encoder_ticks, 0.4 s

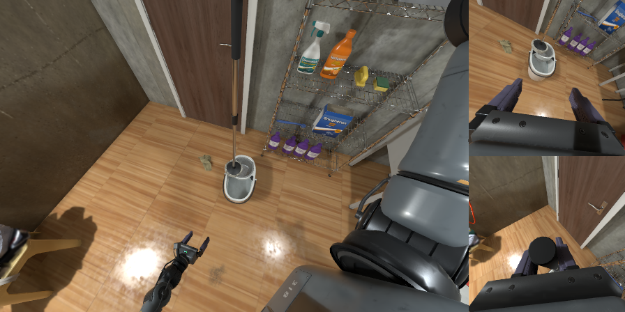R joints -29 133 50 73 -59 20 -66, 656 -429 1478, 76 7 -65, 10 -99 1, 36. L joints 17 37 -76 75 -8 11 -138, 356 77 673, 30 -75 -58, -81 -52 25, 94. Torso joints 490. Base. Camera 210 -44 1606, 37 -32 -87, -66 -75 0
1719,3558,2614,2882,1371,2274,1296,36,2244,2468,1186,2899,1961,2178,483,94,490,0,0,2048

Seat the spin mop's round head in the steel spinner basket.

1719,3564,2614,2874,1363,2287,1298,0,2243,2469,1186,2899,1961,2179,483,94,490,48,-42,2001
